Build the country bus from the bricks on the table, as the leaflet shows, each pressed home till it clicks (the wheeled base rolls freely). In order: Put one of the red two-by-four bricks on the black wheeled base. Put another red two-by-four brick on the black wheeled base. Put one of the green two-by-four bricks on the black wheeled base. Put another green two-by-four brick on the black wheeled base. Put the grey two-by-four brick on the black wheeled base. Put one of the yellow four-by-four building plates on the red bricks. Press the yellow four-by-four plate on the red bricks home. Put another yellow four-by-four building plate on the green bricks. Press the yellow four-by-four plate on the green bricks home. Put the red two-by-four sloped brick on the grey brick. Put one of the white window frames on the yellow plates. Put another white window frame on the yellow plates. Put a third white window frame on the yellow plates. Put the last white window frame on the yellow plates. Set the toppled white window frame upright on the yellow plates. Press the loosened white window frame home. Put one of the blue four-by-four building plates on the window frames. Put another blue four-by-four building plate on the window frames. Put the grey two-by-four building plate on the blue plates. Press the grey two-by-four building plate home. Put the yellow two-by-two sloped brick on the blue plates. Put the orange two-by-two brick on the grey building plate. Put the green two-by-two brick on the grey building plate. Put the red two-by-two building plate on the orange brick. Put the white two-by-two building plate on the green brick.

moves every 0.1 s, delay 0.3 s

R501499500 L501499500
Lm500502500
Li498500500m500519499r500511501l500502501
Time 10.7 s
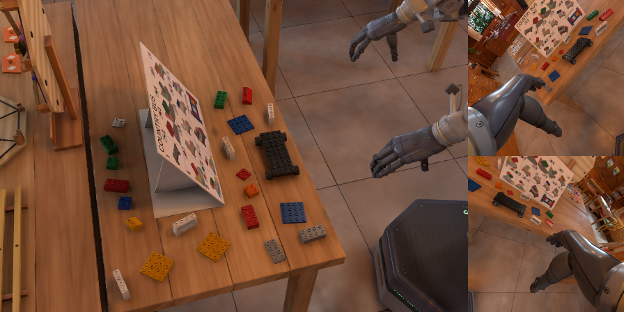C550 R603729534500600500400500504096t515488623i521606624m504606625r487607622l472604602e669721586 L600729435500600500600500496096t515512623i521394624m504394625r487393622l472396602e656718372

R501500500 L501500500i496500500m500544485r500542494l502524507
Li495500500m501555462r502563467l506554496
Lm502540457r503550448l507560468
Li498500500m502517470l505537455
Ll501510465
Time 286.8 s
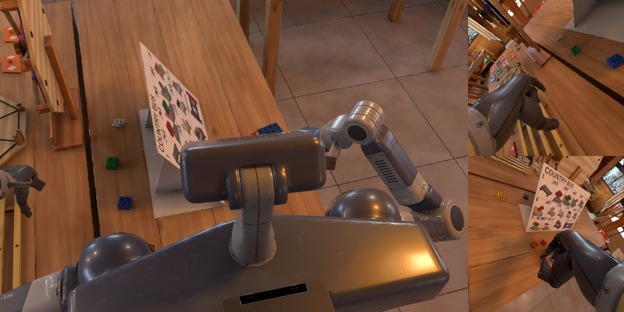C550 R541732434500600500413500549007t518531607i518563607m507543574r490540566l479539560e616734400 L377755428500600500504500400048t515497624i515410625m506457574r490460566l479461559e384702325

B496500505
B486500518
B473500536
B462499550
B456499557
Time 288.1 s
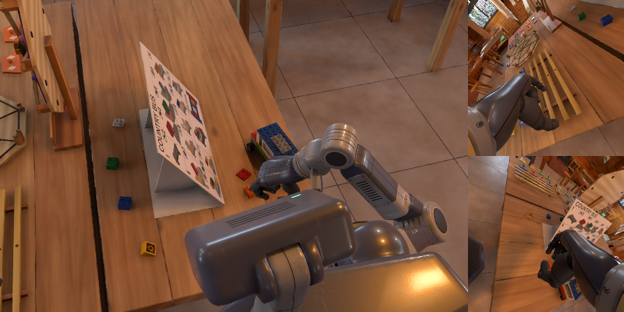C550 R525732412500600501403500526007t518531607i518563607m507543574r490540566l479539560e605734397 L367754367500600501528501404048t515497624i515410625m506457574r490460566l479461559e399702269

hold
hold
hold
hold
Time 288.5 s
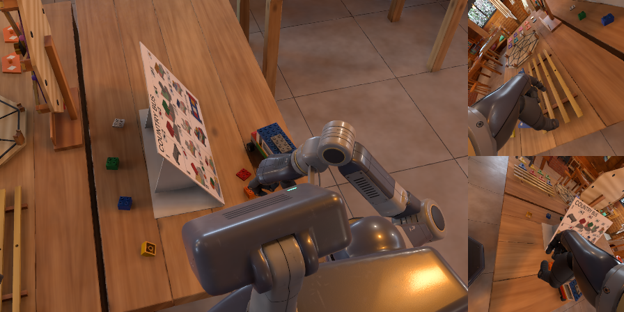C550 R525732413500600500403500526007t518531607i518563607m507543574r490540566l479539560e605734398 L367755368500600500528500404048t515497624i515410625m506457574r490460566l479461559e399702269

hold
L509500503501501498500t500499499i500503496
L519501508501501496500t501493493i501512482
L529503513502502493500t501489484i501511483
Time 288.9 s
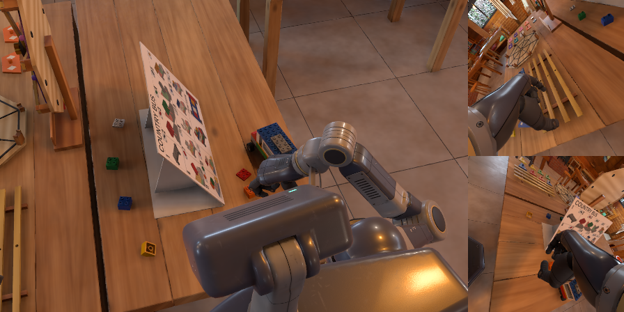C550 R525733413500600500403500526007t518531607i518563607m507543574r490540566l479539560e605734397 L367755368500600500528500404048t515497624i515410625m506457574r490460566l479461559e399702269

L536505517503504490500t500490484i500503492e497507507
L542506520503504488500t499498491i500501497
L545506521503504488500t499501499i500500499
L546506521503504488500t500498501i501504498m500500499r500500499l500500499e496513513
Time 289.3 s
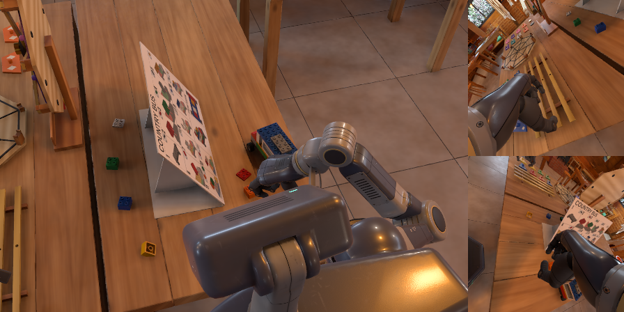C550 R525732413500600500403500526007t518531607i518563607m507543574r490540566l479539560e605734397 L374756371506600502527500404034t516489617i516422610m506457574r490460566l479461559e398704270

L547506522503504488500t500498499i500500501m500499500r500500501l500499500e495510516
L547507522502503488500t501494497i501504498m500500499r500500499l500500499
L546507522502503488500t501499498i500499500m500500501r500500501l500500501
L546507522503504488500e497517521
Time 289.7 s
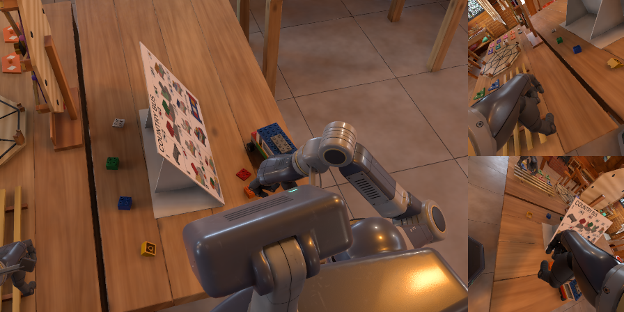C550 R525732413500600500403500526007t518531607i518563607m507543574r490540566l479539560e605734397 L394758381524597505521500402031t515485609i516423608m506457574r490460565l479461559e397709275

L546507521503504488500t500502500e498517522
L546508521502504488500i500499500e499518524
L546509522502504488500e500519526
L545510522501503488500
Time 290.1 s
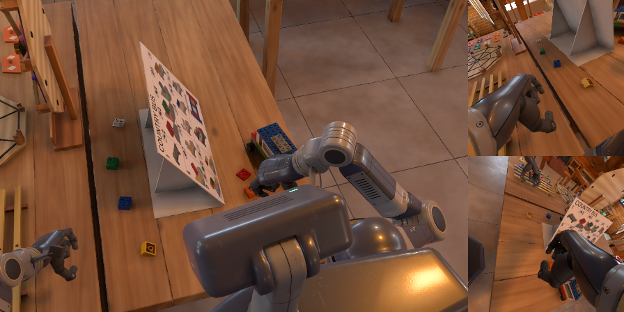C550 R525733413500600500403500526007t518531607i518563607m507543574r490540566l479539560e605734397 L417762392544590506514500401028t516482607i516423608m506457574r490460566l478461560e395716285

L544511521501503488500
L540513519501503489500
L533515515501503490500e509522520
L520516509501502494500e508517512
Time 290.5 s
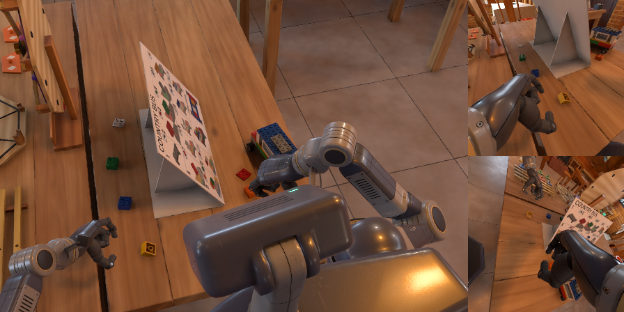C550 R525733413500600500403500526007t518531607i518563607m507543574r490540566l479539560e605734397 L435765400558581505509500400029t516483607i516423608m506457574r490460566l478461560e395723294

L509514504e506512505
L503508500501500499500e503506501
Le501501500
hold
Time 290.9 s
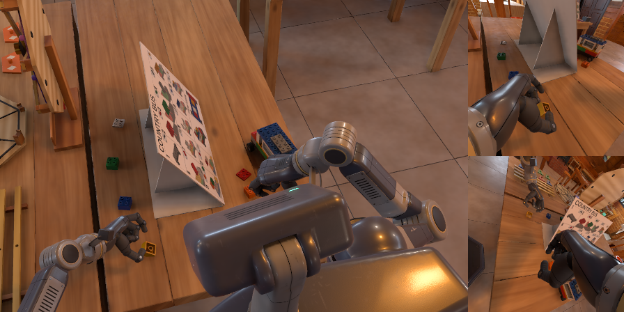C550 R525732413500600500403500526007t518531607i518563607m507543574r490540566l479539560e605734397 L449772407569573503505500400029t516483607i516423608m506457574r490460566l478461560e398732303

hold
hold
hold
hold
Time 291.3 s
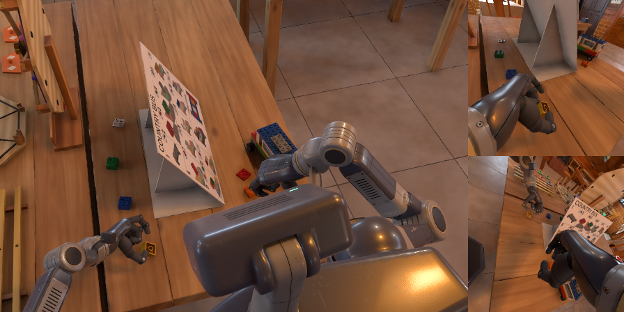C550 R525732413500600500403500526007t518531607i518563607m507543574r490540566l479539560e605734397 L450774407569572504505500400029t516483607i516423608m506457574r490460566l478461560e399733303

L500499498
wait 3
L498508500
L496515500
L498517499
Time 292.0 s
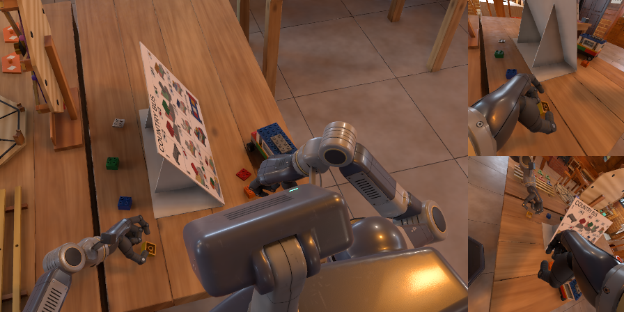C550 R525732413500600500403500526007t518531607i518563607m507543574r490540566l479539560e605734397 L450774407569572504505500400029t516483607i516423608m506457574r490460566l478461560e399733303

L499515499
L500512499
L501507500
L501505499
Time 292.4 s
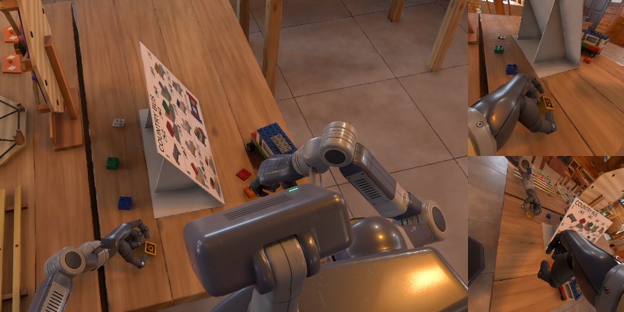C550 R525732413500600500403500526007t518531607i518563607m507543574r490540566l479539560e605734397 L449780407570572504505500400029t516483607i516423608m506457574r490460566l478461560e401737302

hold
hold
hold
Lt500495500i500504500
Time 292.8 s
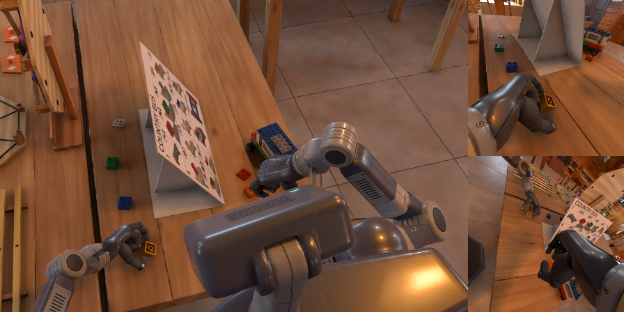C550 R525732413500600500403500526007t518531607i518563607m507543574r490540566l479539560e605734397 L449782407568573505505502400029t516483607i516423608m506457574r490460566l479461559e402738302

Lt500494500i500505500
Li501505500
Li501505500
Li501505500
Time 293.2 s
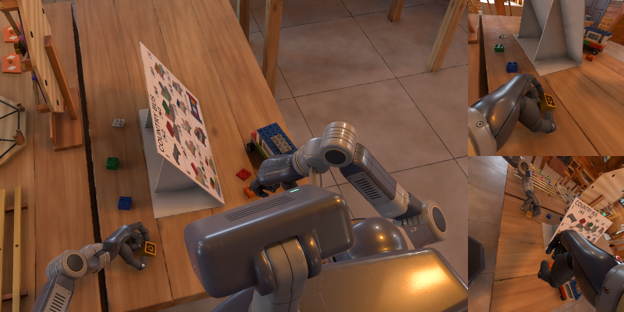C550 R525732413500600500403500526007t518531607i518563607m507543574r490540566l479539560e605734397 L449782407568573505505502400025t516481607i516425608m506457574r490460566l479461559e402738302

Li500505500
Lt500504500i500505500
Lt500502500i500501500
Lt501496499i501502499m500500499r500500499l499500500
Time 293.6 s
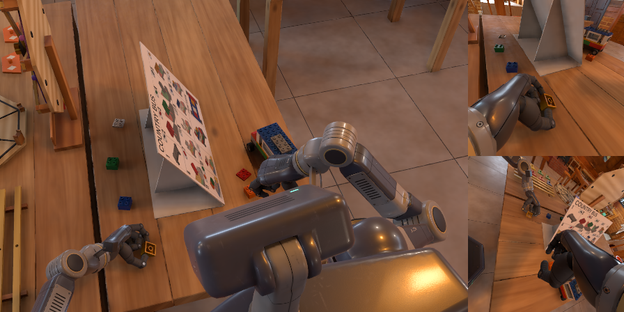C550 R525732413500600500403500526007t518531607i518563607m507543574r490540566l479539560e605734397 L449782407568573505505502400018t516477607i517431608m506457574r490460566l479461559e402738302

Lt501492498i501505497m500500497r500500497l500500498
Lt501491497i501507496l500500497
Li501507497m500500497r500500497
Lt500492498i501508497m500500497r500500497l500500497
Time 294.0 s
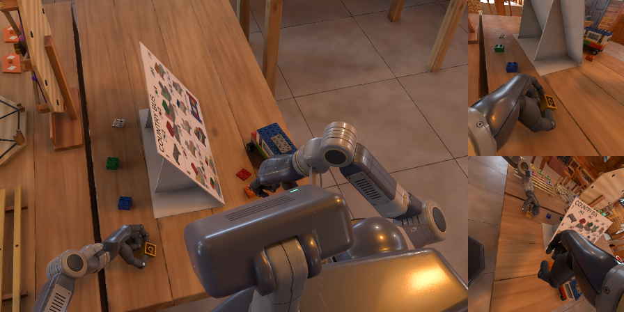C550 R525732413500600500403500526007t518531607i518563607m507543574r490540566l479539560e605734397 L449782407568573505505502400017t517477607i518434608m506457574r490460565l479461559e402738302

Lm500500497r500500497
Lm500500497r500500497l500499498
Lm500500497r500500497l500499498
L502501498
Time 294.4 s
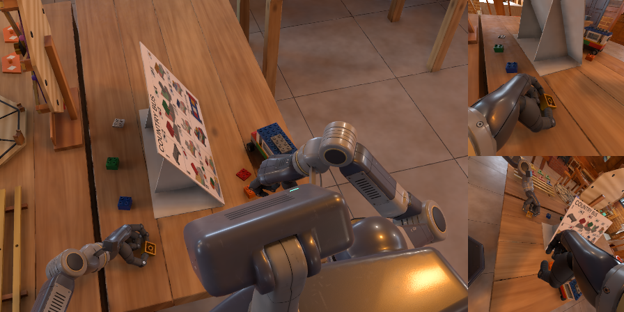C550 R525732413500600500403500526007t518531607i518563607m507543574r490540566l479539560e605734397 L449782408568573504505502400016t517475607i517433608m506456569r490460561l480461555e402738303

L502493498m500500497r499499498l500499498
L501484498
L500480499500499500500t500495497i501508497m500499497r500499498l500499499e491486501
L501482499499500503500t500497498i501505498r500499499l499499499e489483503
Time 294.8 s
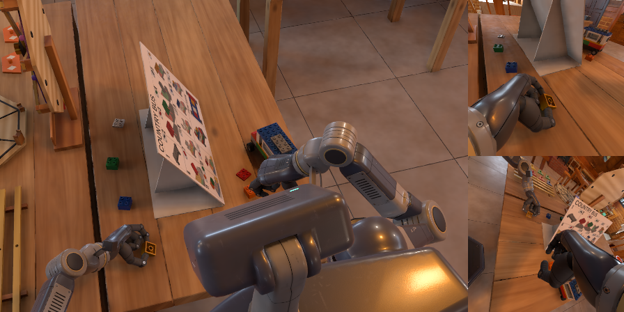C550 R525733413500600500403500526007t518531607i518563607m507543574r490540566l479539560e605734397 L449782407568573504504501400016t517475607i517433608m506456566r491460559l479460553e402738303

L502486499499500507500t500498499m500499500r500498499e489480506
L501489500500500511500l500500501e488475508
L502490499499500515500r500499501
L502490499499500517500t499498498m500500501
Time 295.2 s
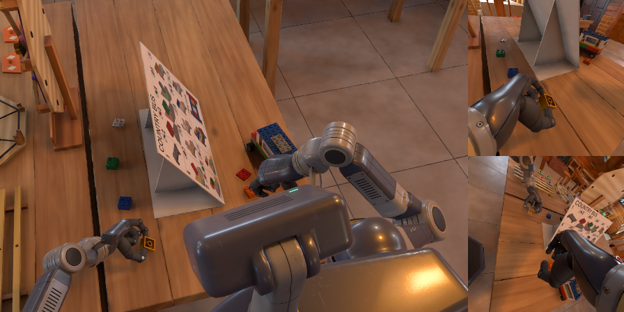C550 R525732413500600500403500526007t518531607i518563607m507543574r490540566l479539560e605734397 L449774407566575503505500400016t517475607i517433608m506455563r490459557l478458551e399733303

L501489499499500518500
L501489499499500519500
L501489499499500519500
L500490500499500518500e498477520
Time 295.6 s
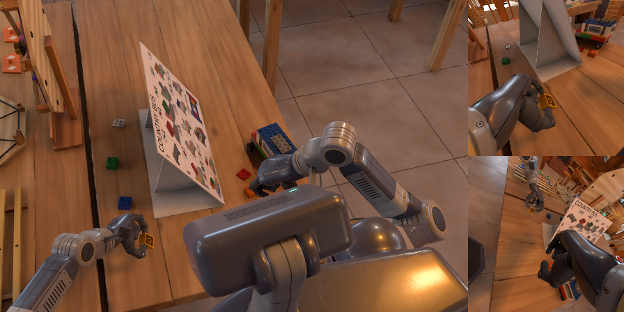C550 R525732413500600500403500526007t518531607i518563607m507543574r490540566l479539560e605734397 L449771407548588502505500400016t517475607i517433608m506455564r490457558l478459552e393720308

L499491500499500518500e500477522
L498492499499500518500
L498496499499501518500
L498502499499500518500
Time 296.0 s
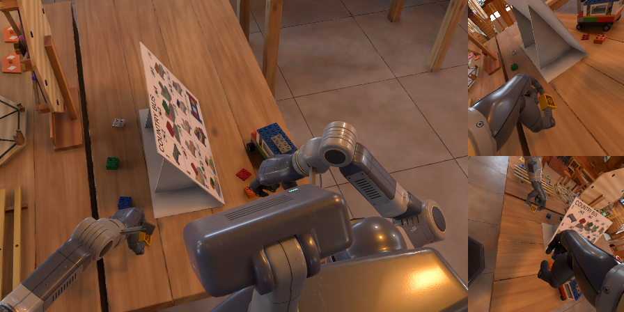C550 R525732413500600500403500526007t518531607i518563607m507543574r490540566l479539560e605734397 L447766407518598501505500400016t517475607i517433608m506455565r490457558l478459552e391705318

L499506499499500519500
L500508499499500519500
L502509499499500518500e513496532
L503509499499500518500e515496533
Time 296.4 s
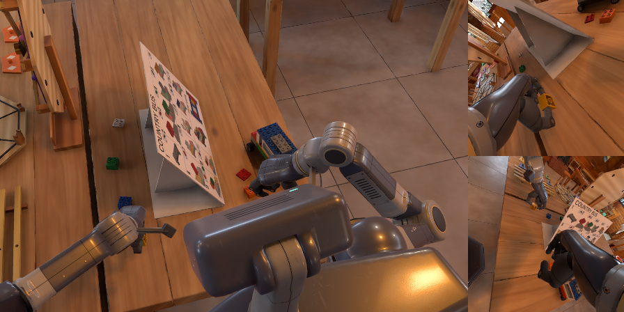C550 R525732413500600500403500526007t518531607i518563607m507543574r490540566l479539560e605734397 L446766407494600499505500400016t517475607i517433608m506455565r490457558l478459552e393701325

L503508499500500518500e517496533
L503508499500500518500
L502508500499500519500
L502508500499500519500
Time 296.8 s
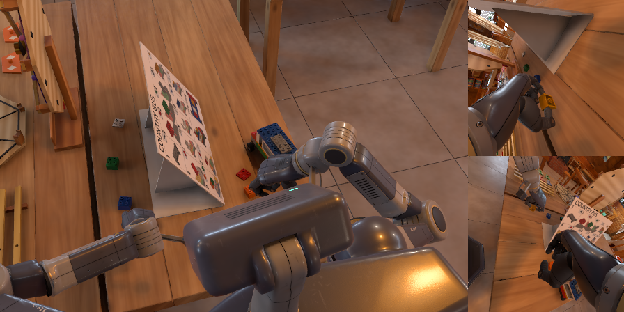C550 R525732413500600500403500526007t518531607i518563607m507543574r490540566l479539560e605734397 L445770407467594498505500400016t517475607i517433608m506455565r490457558l478459552e398699339

L503508499499500517500
L502507499499500515500
L501506499499500512500
L501507498499500508500
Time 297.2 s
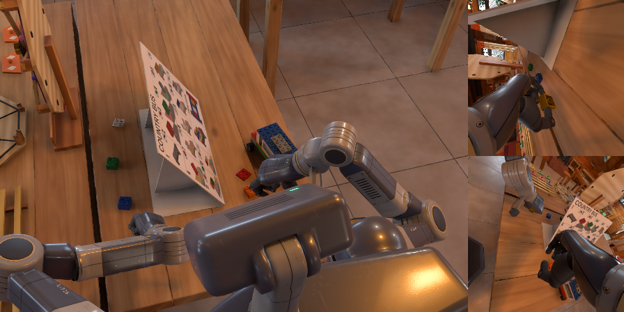C550 R525733413500600500403500526007t518531607i518563607m507543574r490540566l479539560e605734397 L445773407442582498505500400016t517475607i517433608m506455565r490457558l478459552e407700352

L500511499e508504507
L500514499
L500509499
hold
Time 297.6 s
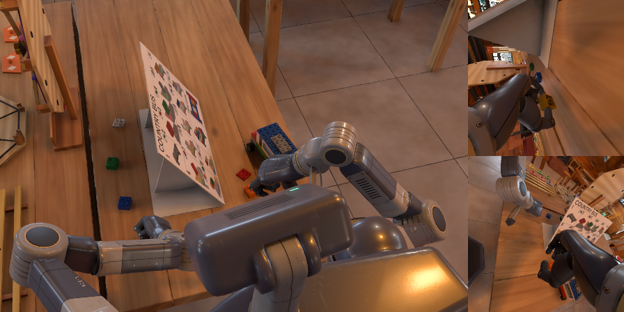C550 R525733413500600500403500526007t518531607i518563607m507543574r490540566l479539560e605734397 L445776407431572497505500400016t517475607i517433608m506455565r490457558l478459552e415703360

Li501506498
Lt499497499i501507498m500500499r500500499l500500499
Lt500497499i501506498
Lt500499500i500502500m500500499l501500500
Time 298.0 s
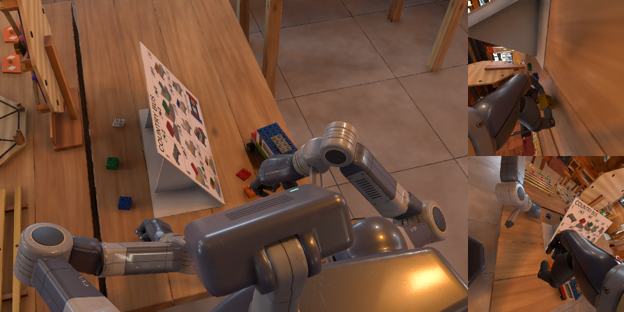C550 R525732413500600500403500526007t518531607i518563607m507543574r490540566l479539560e605734397 L445779407430572497505500400016t516475606i517433608m506455565r490457558l478459552e416704361

Lt500501500i500499500m500500501r500500501l500500501
Lt500503500i500498500m500500501
Lt500504500i500497500
Lt500505500i500496500
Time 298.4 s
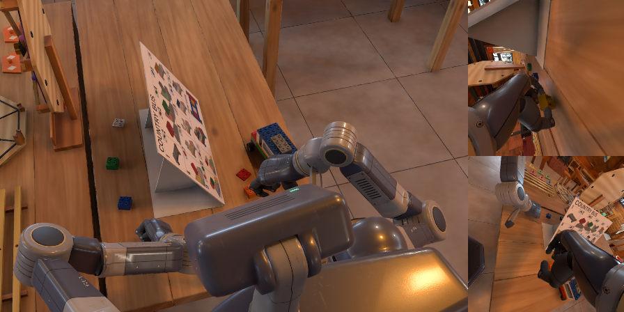C550 R525733413500600500403500526007t518531607i518563607m507543574r490540566l479539560e605734397 L446779407431572497505500400016t516475607i517433608m506455564r490457557l478459552e416704361

Lt500503500i499495500m500501504r500500502l500500502
Lm500500506l501502505
Lm500500506r500503504
Lm500500505r500502504l500501502
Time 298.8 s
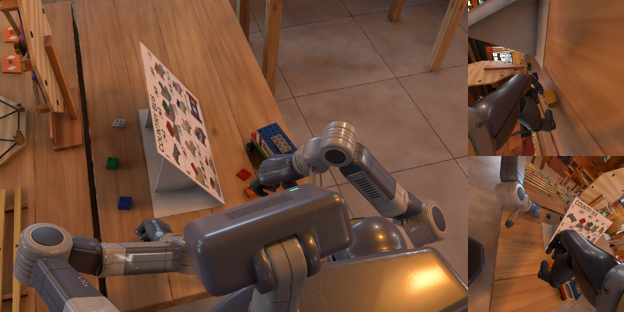C550 R525733413500600500403500526007t518531607i518563607m507543574r490540566l479539560e605734397 L445779407431572496505500400023t516480607i517428608m506455565r490457558l478459553e416704361

Lm500501504r499500503l500500502
Lr500499503
Lr500500502
L500496499l501500501
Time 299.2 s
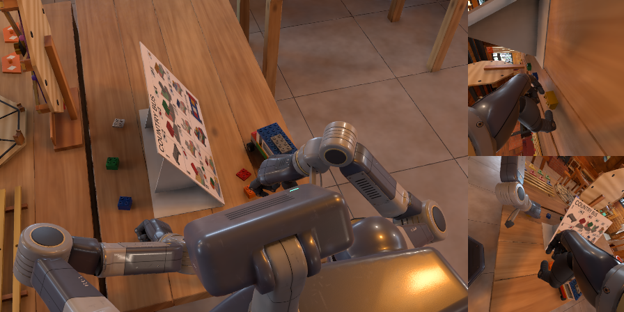C550 R525733413500600500403500526007t518531607i518563607m507543574r490540566l479539560e605734397 L445779407431572496505500400025t516481607i516426608m506456572r490460563l478460557e416704361

L500492499r500501501
L500487499l500501501
L500484498
L500482499
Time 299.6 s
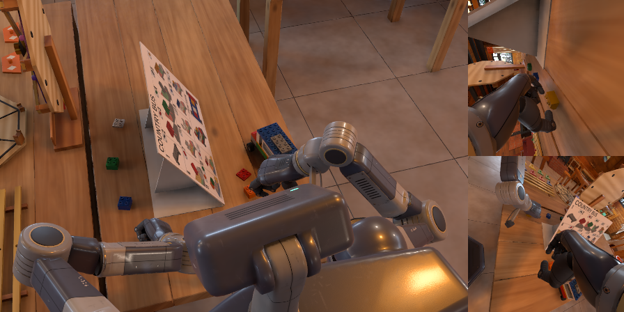C550 R525733413500600500403500526007t518531607i518563607m507543574r490540566l479539560e605734397 L445778407431572497505500400025t516481607i516426608m506457574r490459565l479460559e416704361

L499481499
L499482499e499489499
L500485499e499489500
L501491499
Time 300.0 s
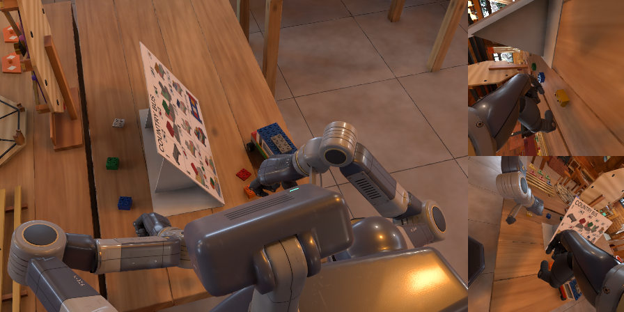C550 R525733413500600500403500526007t518531607i518563607m507543574r490540566l479539560e605734397 L445770407431572497505500400025t516481607i516426608m506457574r490460566l478461560e414700360

hold
hold
hold
hold
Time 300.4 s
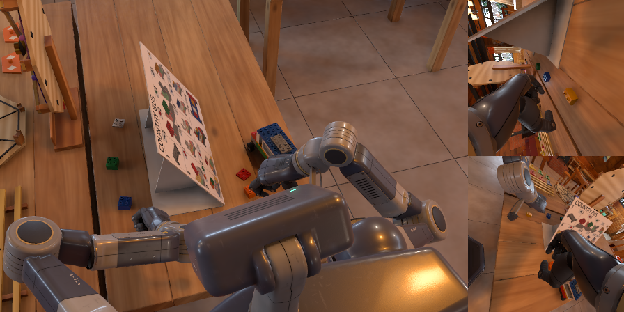C550 R525732413500600500403500526007t518531607i518563607m507543574r490540566l479539560e605734397 L446766407431572497505500400025t516481607i516426608m506457574r490460566l478461560e414697360

L499496499501500496500t500502500i500498500
L499493499501500491500
L499490498501500487500
L500489498501500484500
L501497498501500483500e481501476
L502507498501500482500
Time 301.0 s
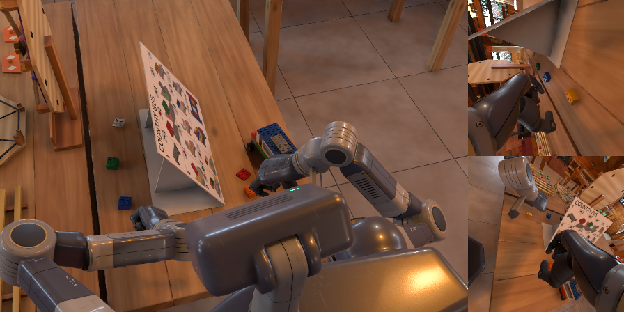C550 R525733413500600500403500526007t518531607i518563607m507543574r490540566l479539560e605734397 L445765407435576497505500400027t516482607i516424608m506457574r490460566l478461560e411696357

L502514498501500482500
L501517499501500482500
L500517499501500483500
L499515498501500483500e488516472
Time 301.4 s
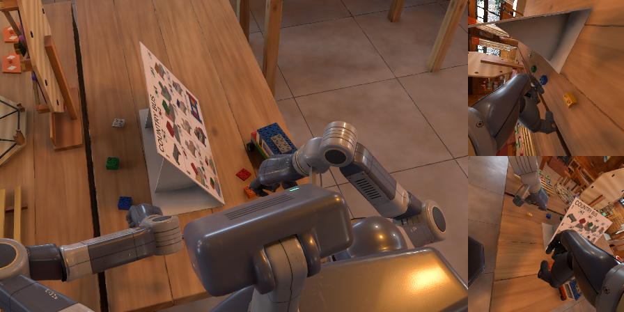C550 R525732413500600500403500526007t518531607i518563607m507543574r490540566l479539560e605734397 L447765407456590498505500400028t516483607i516424608m506457574r490460566l478461560e403697346

L499513498501499482500e489512472
L498511499502499483500
L498509499502500488500
L499507499501500494500
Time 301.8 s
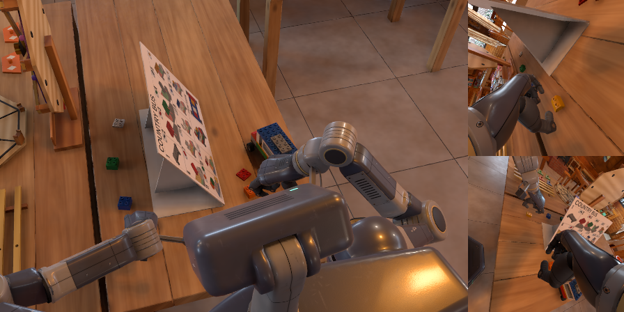C550 R525733413500600500403500526007t518531607i518563607m507543574r490540566l479539560e605734397 L448772407481598499505500400028t516483607i516424608m506457574r490460566l478461560e396705335

L500504499500500498500
L500501499500500499500
L500500499
hold
